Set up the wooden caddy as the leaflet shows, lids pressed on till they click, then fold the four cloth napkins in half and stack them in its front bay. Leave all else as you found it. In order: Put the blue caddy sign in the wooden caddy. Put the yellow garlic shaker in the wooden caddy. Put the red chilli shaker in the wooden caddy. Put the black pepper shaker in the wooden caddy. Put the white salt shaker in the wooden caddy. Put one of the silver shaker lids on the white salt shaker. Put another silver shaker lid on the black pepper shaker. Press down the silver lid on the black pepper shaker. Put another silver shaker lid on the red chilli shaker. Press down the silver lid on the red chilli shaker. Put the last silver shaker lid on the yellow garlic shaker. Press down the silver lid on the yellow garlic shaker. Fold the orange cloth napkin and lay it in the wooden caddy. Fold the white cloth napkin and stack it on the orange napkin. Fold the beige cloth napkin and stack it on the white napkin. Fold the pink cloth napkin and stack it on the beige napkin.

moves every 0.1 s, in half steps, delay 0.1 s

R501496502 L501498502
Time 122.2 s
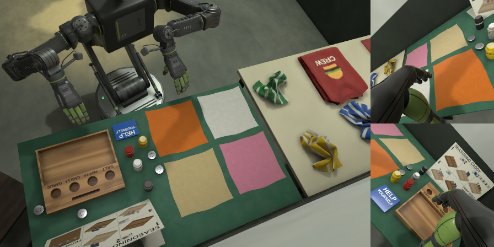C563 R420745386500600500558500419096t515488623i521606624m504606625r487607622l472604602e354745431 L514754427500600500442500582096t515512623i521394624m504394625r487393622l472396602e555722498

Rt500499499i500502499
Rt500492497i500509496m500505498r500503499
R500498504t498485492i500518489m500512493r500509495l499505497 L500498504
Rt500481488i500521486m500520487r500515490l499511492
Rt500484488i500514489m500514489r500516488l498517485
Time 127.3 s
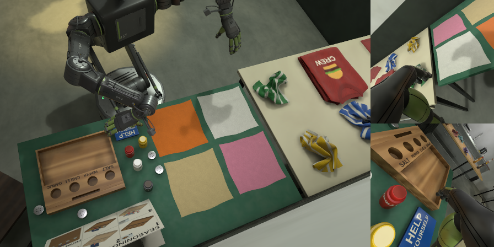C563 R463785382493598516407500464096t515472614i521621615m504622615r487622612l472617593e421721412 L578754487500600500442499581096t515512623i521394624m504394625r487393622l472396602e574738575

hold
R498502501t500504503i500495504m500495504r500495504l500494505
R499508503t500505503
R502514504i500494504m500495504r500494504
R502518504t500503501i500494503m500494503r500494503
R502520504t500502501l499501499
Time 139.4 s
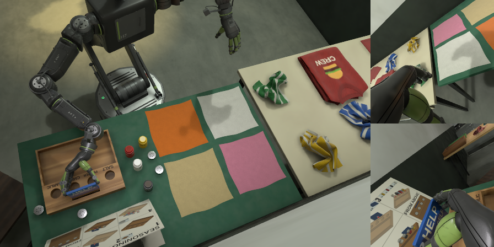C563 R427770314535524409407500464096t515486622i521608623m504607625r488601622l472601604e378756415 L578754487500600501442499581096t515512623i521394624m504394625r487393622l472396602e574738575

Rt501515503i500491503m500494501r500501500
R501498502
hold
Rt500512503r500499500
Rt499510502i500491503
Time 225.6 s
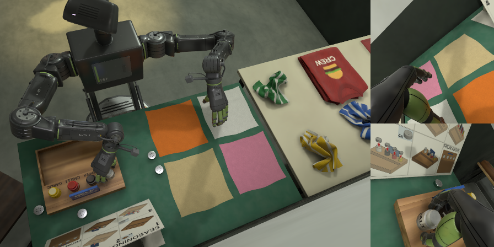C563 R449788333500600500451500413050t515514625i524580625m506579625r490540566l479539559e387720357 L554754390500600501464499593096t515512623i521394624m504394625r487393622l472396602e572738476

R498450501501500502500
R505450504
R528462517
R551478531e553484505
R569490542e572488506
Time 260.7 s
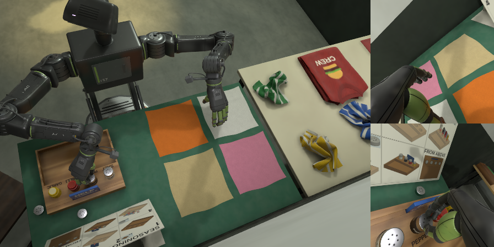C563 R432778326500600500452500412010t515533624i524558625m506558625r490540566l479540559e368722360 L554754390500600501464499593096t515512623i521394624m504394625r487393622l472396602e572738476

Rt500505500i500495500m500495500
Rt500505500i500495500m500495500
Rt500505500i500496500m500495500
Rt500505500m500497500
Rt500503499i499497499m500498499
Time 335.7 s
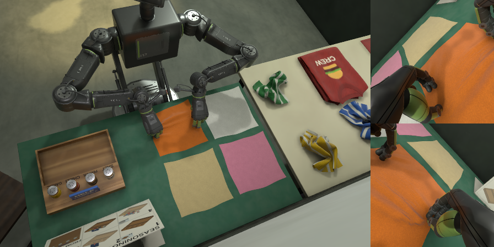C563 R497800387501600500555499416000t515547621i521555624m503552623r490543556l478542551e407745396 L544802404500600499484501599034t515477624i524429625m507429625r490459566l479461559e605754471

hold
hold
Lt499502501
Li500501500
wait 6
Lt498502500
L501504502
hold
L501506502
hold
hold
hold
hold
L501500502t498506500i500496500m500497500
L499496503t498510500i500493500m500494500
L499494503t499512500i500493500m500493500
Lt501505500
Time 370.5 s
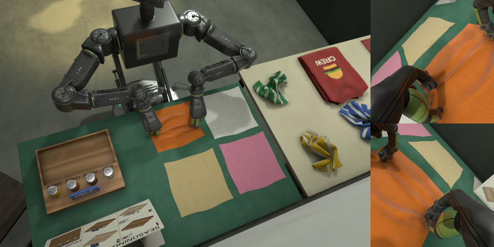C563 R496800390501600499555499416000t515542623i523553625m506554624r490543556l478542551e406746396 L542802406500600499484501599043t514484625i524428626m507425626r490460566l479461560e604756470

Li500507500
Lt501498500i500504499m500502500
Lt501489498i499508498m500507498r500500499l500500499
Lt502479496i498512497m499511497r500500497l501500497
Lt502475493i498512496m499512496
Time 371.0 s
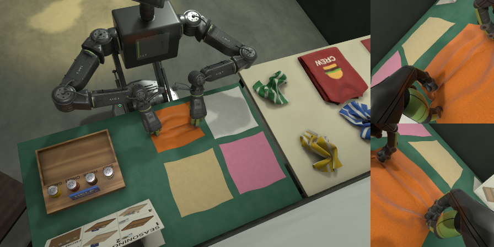C563 R496800390501600499555499416000t515542623i523553625m506554624r490543556l478542551e406746396 L542802406500600500484500599022t515473623i523439624m506434623r490460564l479461558e604756470

Lt503476494i499509497m500509498r500500497l501499497
L500506500t501486496i499508498m500507499r500500497l501500497
Li499507499l500500498
Lt500494499i499508499m500504499r500500497l500500498
Lt500493498i499509498m500505499l500500498
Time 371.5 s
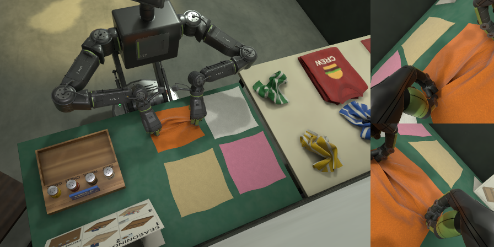C563 R496800390501600499555499416000t515542623i523553625m506554624r490543556l478542551e406746396 L542802406500600499484501599000t516457619i522443624m506442622r490460560l479461555e604756470

Lt501492497i499510497m500505499r500499497l500499498
Lt501491497i499511497m500505499l500499498
Rt501507498i499494498m500497499 Lm500504499
R500496500501500502500t501509497i499493498 L498504505504502500500t500493498m500503500r500499499l500499499
R500494500 L498500505i499510497l500499499
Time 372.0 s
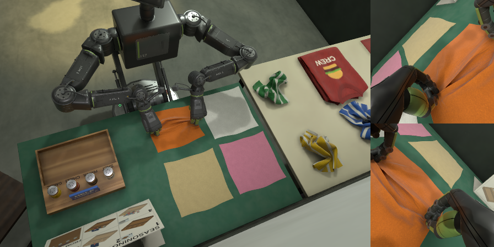C563 R496800390500600499555499416000t516543623i523551625m507554624r490543556l478542551e406746396 L542802406500600499484501599000t517457620i523445625m506445622r490459557l478459552e604756470

R501490502t501509497i499494498m499496498 L498494505t500494498r499499499
R499486503i498494498 L498488505t500494498r499499499l500499499
R499480503500500500500 L498482505i498508498
R500476500 L498478505t500494499r500499499
R500472500i498493497m500496498 L499474503
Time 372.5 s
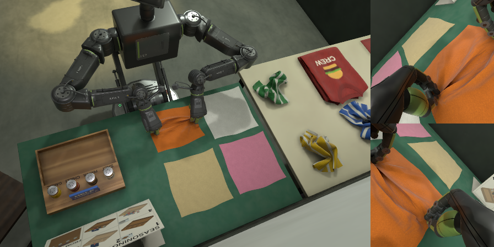C563 R496795389500600500555500416000t514545622i523551625m506553624r490543556l478542551e406744396 L542798407500600500485500599000t516458622i524448625m506447623r490457556l478458551e604754470

R500472500t502508497 L499470503m500503500
R500482500 L499480503t500493498
Li498508497
Lt500492497m500503499
Rt502505498i499495498m500498499r500501499l500501499
Rt501498501i500499500m500501501 Li498508497
Rt501497501m500502501r500500501l500500501
R501502502t500494501i501503500m500505501r500498502
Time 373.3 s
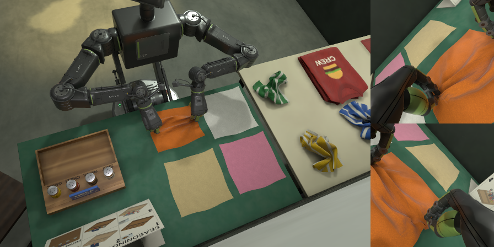C563 R496792389500600500555500416000t514544623i524551626m506554624r490544555l478542550e406743396 L542795407500600500485500599000t516458622i524448625m506447624r490457556l478458551e604752469

R504506500499500498500t500485501i501512501m501512501r500499503l501498505
R505508497t501479501i501520501m500517501r500498508l501498505
R504506498t501482501i499515500m500514501r500499505l501498506
R502506499i499511499m500508500
R502510499t500496500r500500502l501499503
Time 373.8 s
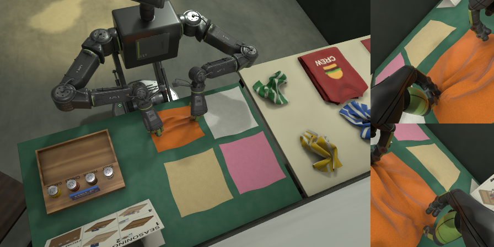C563 R497795389501600499555499416035t515521624i524570626m506572626r490541563l479539558e407744396 L542795407500600500485500599000t516458622i525448625m506447624r490457556l478458551e604752469

R502512499l500500502
R500510500r500500502
R501510502r500500502
R499512503
R499510503r500499501
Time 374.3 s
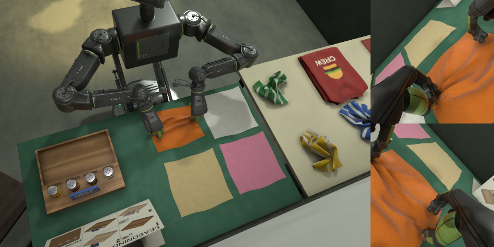C563 R497798388501600499555499416038t515520624i524573625m506573625r490541566l478539560e407746396 L542795407500600500485500599000t516458622i525448625m506447624r490457556l478458551e604752469

R498506501
R500502500
hold
hold
R499498503
R499504503
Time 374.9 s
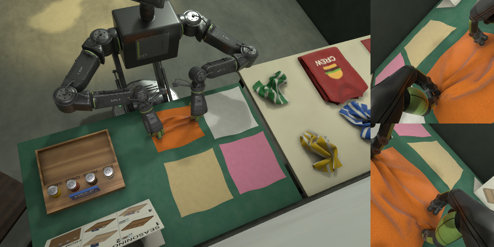C563 R497800388501600499555499416038t515520624i524573625m506573625r490540566l478539560e407747396 L542795407500600500485500599000t516458622i525448625m506447624r490457556l478458551e604752469

R499510503
R501512502
R499512503
Ri500501500
R498510501
R498508501
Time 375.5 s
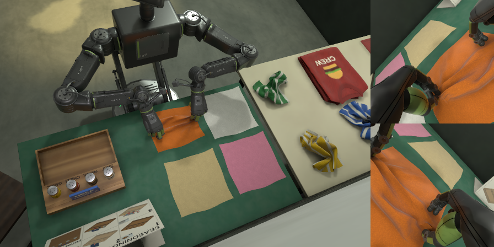C563 R497800388501600499554499416038t515520624i524573625m506573625r490540566l478539560e407747396 L542795407500600500485500599000t516458622i525448625m506447624r490457556l478458551e604752469

hold
Rt501501501m500501501
hold
Rt501502501
Rm500502500
Rt501502500
hold
R498508501501500502500m501500500
Rm500499500
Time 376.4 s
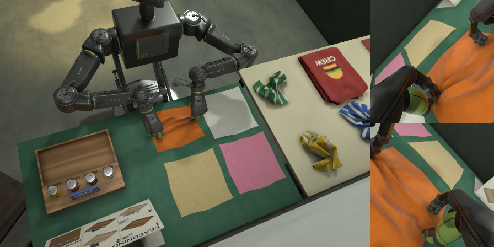C563 R497800388500600501555501416038t515520625i524573625m506574625r490540566l478539560e408747396 L542795407500600500485500599000t516458622i525448625m506447624r490457556l478458551e604752469

R499506503
Rt501502499
hold
hold
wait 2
R499508503
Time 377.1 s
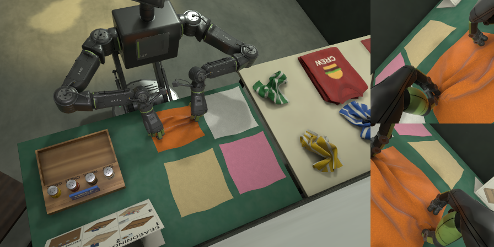C563 R497800388500600500555500416038t515520624i524573625m506573625r490540566l478539560e408747396 L542795407500600500485500599000t516458622i525448625m506447624r490457556l478458551e604752469

R499510503t501505500i500496500m500495500
Rt500504500
R497510504t500501500i500496500
Rt501500500i500496500m500499500
R497508504i500496500
Ri500496500
Rt500501500i500495500
Rt500501500i500494500
Rt500505499i500497499m500498499
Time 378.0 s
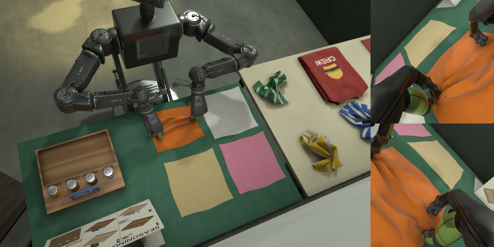C563 R498800388501600499554499416035t515519624i524567626m506571625r490540566l478539560e408747396 L542795407500600500485500599000t516458622i525448625m506447624r490457556l478458551e604752469

R497510506t501515498i499493498m500494498r500501498l501500498
Rt502523495i498489497m500490497r500500497
Rt502523494i498486496m500490497r500500497l501500497
Rt501516495i498486496m500491498r500500497
R496508505t501509497i499488497m500494499r500500497l501500497
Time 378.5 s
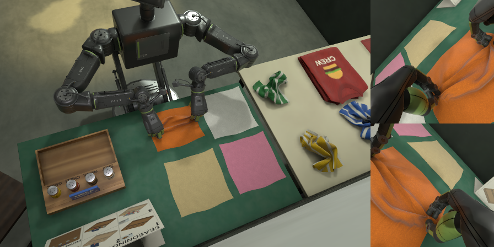C563 R498801388501600500554499416001t517543619i523558623m506559622r490540563l479539557e408748396 L542795407500600501485500599000t516458622i525448625m506447624r490457556l478458551e604752469

Rm500495499r500500497
Rt500507498i499490498m499494499r500500497l500500498
R497508506t500509497m499494498r500501497l500500498
Rt500510497i498489497m499493498l500500498
Rt501511496i498488496m500492497r500501498l500501498
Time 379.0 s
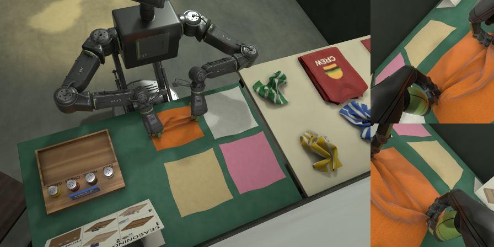C563 R498800388501600499554499416000t517542620i523557625m505557623r490541558l479539553e408748396 L542795407500600500485500599000t516458622i525448625m506447624r490457556l478458551e604752469

Rt500510497i498489497m500493498r500501498 Lt500490496i497509497m499504498
R495508507t500509497l500501499 Lt500489496m499505498
R496506509505500504500r499501499l500501499 L499496503
R495502507r499501499
R497498506r500501499l500501499 Lt501488496i497509497m500505498
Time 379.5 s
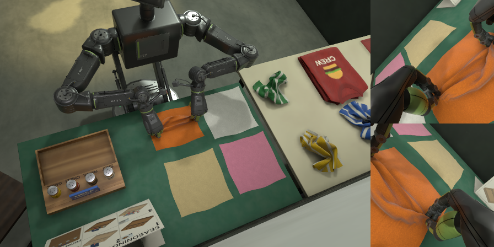C563 R497800388499600501554501416000t516541622i523556625m506556624r490542556l478541551e408747396 L542795407500600501485499599000t516458623i524449626m506448624r490457556l478458551e604752469

R498490505t500509497r500501499 L498494501
R498482505i499490497m500494498 L499492503i497510496
R498474505 L499492503t501487495m500506497
R498472505 L499490503i497510496
R499468503t500511496i499490496 L498488501
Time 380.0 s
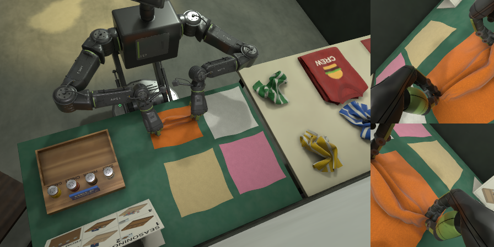C563 R497795389499600501554502416000t516540622i523554625m506555624r490543556l478542551e408745396 L542793407500600500485500599000t516458623i524449626m506448624r490457556l478458551e604751469

R499466503m500495497 L499482503
R498462505 L499470503
R498456505i497491497m500494498 L499460503
R499452503 L499452503
R500448500e501472502 L499448503
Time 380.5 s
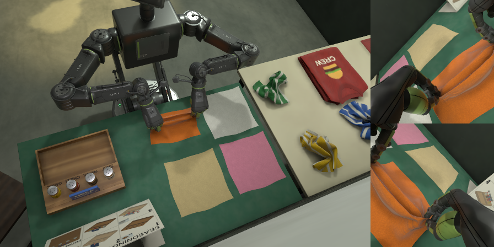C563 R496785390499600501554502416000t516541622i524552625m506553623r490543556l478542551e408740396 L541785407500600500485500599000t516458623i524449626m506448624r490457556l478458551e604747469

R501448502t501512496i498491497e504468503 L499448503
R501446502e504472503 L499448503
R500448500m499495498e502474504 L499448503
R500452500 L499452503
R500460500t501513495i498491496 L499460503
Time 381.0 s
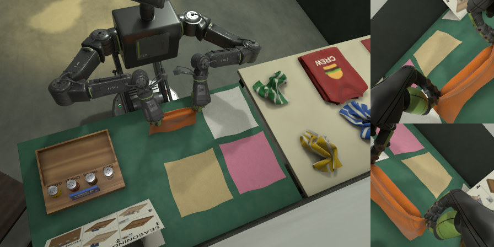C563 R497771390499600501555502416000t516540623i524552626m505552624r490543556l478542551e408732397 L541771407500600500485500599000t516458623i524449626m506448624r490457556l478458551e603740468

R500468500 L499468503
R501474502 L499474503
R499480503 L499480503
L499490503
R498494501
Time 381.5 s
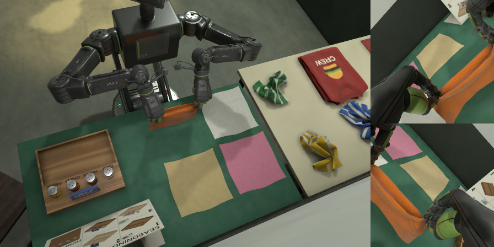C563 R497765390499600501555502416000t515541623i525551625m505552624r490543556l478542551e409729397 L541766408500600500485500599000t516458623i524449626m506448624r490457556l478458551e603737467

hold
hold
hold
hold
hold
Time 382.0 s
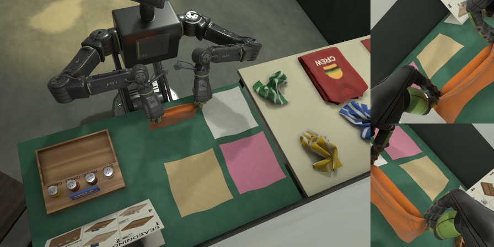C563 R497765390499600501555502416000t515541623i525551625m505552624r490543556l478542551e409729397 L541766407500600500485500599000t516458623i524449626m506448624r490457556l478458551e603737467

hold
hold
hold
hold
hold
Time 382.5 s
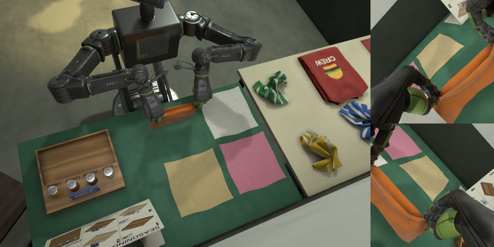C563 R497765390499600501555502416000t515541623i525551625m505552624r490543556l478542551e409729397 L541766407500600500485500599000t516458623i524449626m506448624r490457556l478458551e603737467

hold
hold
hold
hold
L498496501
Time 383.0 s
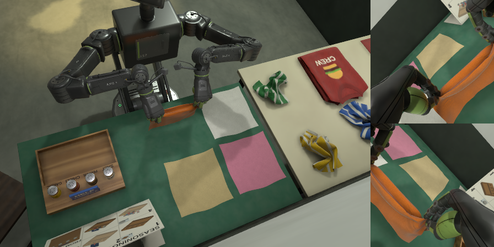C563 R497765390499600501555502416000t515541623i525551625m505552624r490543556l478542551e409729397 L541766407500600500485500599000t516458623i524449626m506448624r490457556l478458551e603737467

hold
hold
L501498502
hold
hold
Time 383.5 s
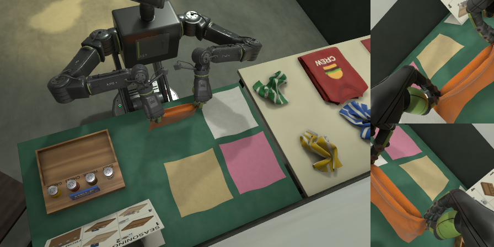C563 R497765390499600501555502416000t515541623i525551625m505552624r490543556l478542551e409729397 L541765407500600500485500599000t516458623i524449626m506448624r490457556l478458551e602737467

hold
hold
hold
L499498503
hold
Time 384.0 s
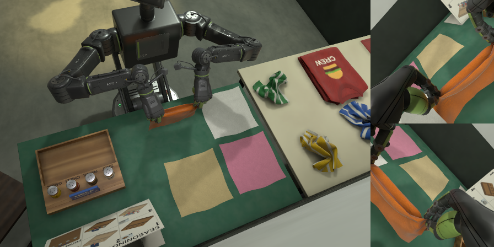C563 R497765390499600501555502416000t515541623i525551625m505552624r490543556l478542551e409729397 L541765407500600500485500599000t516458623i524449626m506448624r490457556l478458551e603737467

hold
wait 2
B500499500
B499495500
B498487500
B496478500
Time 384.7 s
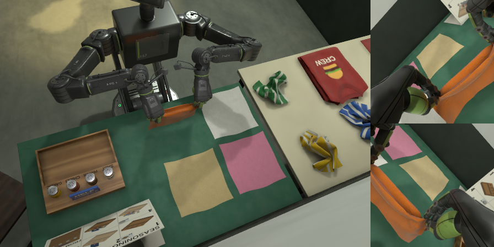C563 R495765389498600501555502416000t515541623i525551625m505552624r490543556l478542551e406729397 L540766407500600500485500599000t516458623i524449626m506448624r490457556l478458551e600737467

R491498500499500498500 B495470500
B494462500
B492456500
R500500500 B491450501
B491445501
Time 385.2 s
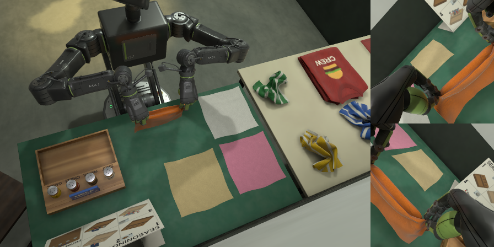C563 R473765385499600501555501416000t515541623i525551625m505552624r490543556l478542551e385729393 L518765403500600500485500599000t516458623i524449626m506448624r490457556l478458551e578737462

B490440500
B489438500
B489436500
B489433501
B489433501
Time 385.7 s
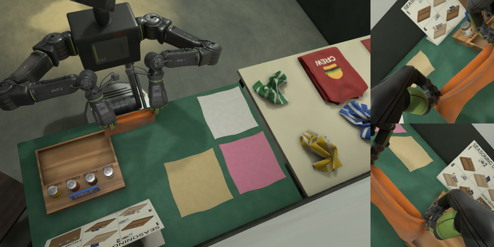C563 R442765379499600501555501416000t515541623i525551625m505552624r490543556l478542551e350729386 L487765397500600500484500599000t516458623i524449626m506448624r490457556l478458551e544737456

B489435500
B489436500
B490438500
B490442501
B491448500
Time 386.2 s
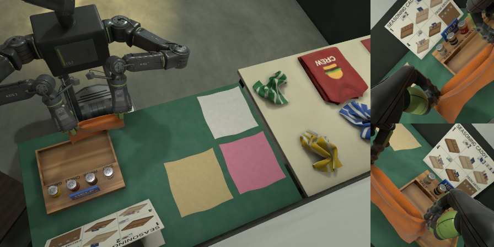C563 R407765372499600501555501416000t515541623i525551625m505552624r490543556l478542551e316729378 L451765390500600500484500599000t516458623i524449626m506448624r490457556l478458551e509737449

B492454500
B493460500
B494466501
B496474500
B497482500
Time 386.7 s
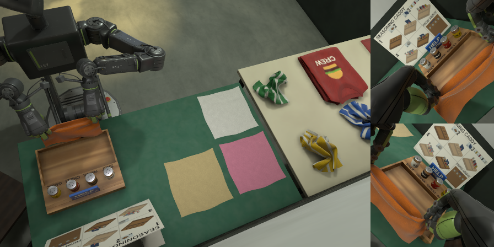C563 R384765367499600501555501417000t515541623i525551625m505552624r490543556l478542551e295729374 L429765385500600500484500599000t516458623i524449626m506448624r490457556l478458551e489737445

B498490500
hold
hold
hold
hold
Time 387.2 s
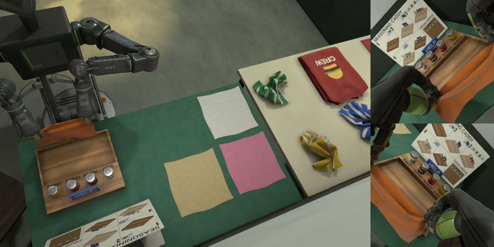C563 R381765367499600501555501417000t515541623i525551625m505552624r490543556l478542551e293729374 L426765385500600500484500599000t516458623i524449626m506448624r490457556l478458551e486737445

hold
hold
hold
hold
hold
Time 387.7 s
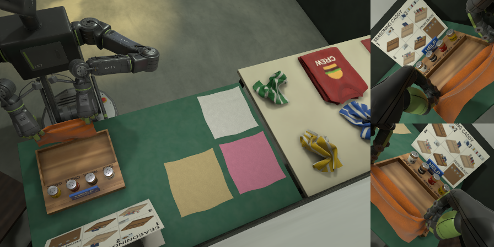C563 R381765367499600501555501417000t515541623i525551625m505552624r490543556l478542551e293729374 L425765385500600500484500599000t516458623i524449626m506448624r490457556l478458551e486737444

hold
hold
R493500513 L493502513
R486504524 L487508521
R480510529499500498500 L483516528
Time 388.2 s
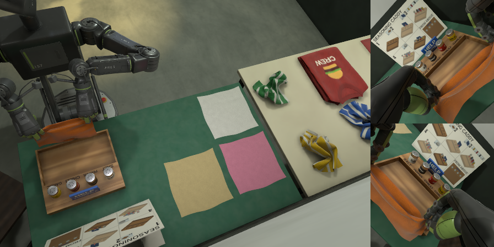C563 R379766369499600501555501417000t515541623i525551625m505552624r490543556l478542551e291730374 L424766387500600500484500599000t516458623i524449626m506448624r490457556l478458551e486737444

R481520529 L481526529
R487534521 L488538523
R494544510500500500500 L493546513
R506540485 L505540488
R515530462 L515528464
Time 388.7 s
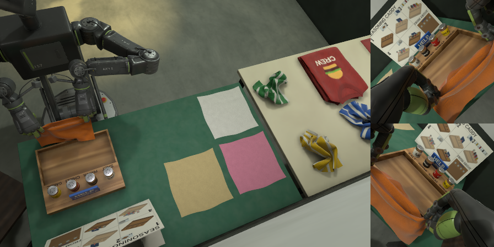C563 R377775371500600500555500416000t515541623i525551625m505552624r490543556l478542551e289735374 L422776390500600500484500599000t516458623i524449626m506448624r490457556l478458551e487743444

R520520453 L520520453
R519514451 L519514451
R517512452e511502496 L518512454
R518512454 L519512451
R518514454 L520514453e496504493
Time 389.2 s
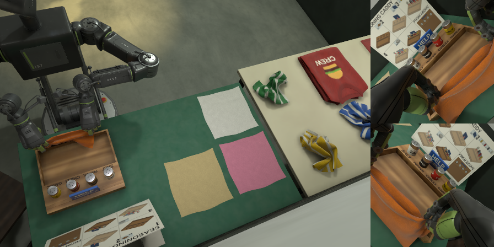C563 R382780358500600501555501416000t515541623i525551625m505552624r490543556l478542551e292737373 L427781376500600501484499599000t516458623i524449626m506448624r490457556l478458551e486747443

R518518454 L518516454
R516520455 L518518454
R516520455 L516522455
R515522457 L517522456
R515524457497500499500 L517524456
